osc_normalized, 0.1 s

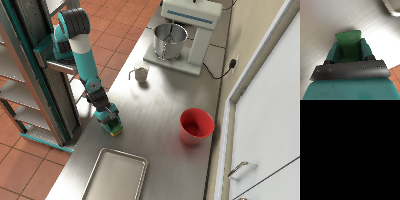R 584 -352 25, 50 -24 -83, -43 -90 0, 53. Camera 840 -850 942, -12 61 -78, 95 30 9

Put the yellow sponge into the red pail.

[0.009, 0.044, 0.004, 0.011, -0.008, 0.024, -0.08]
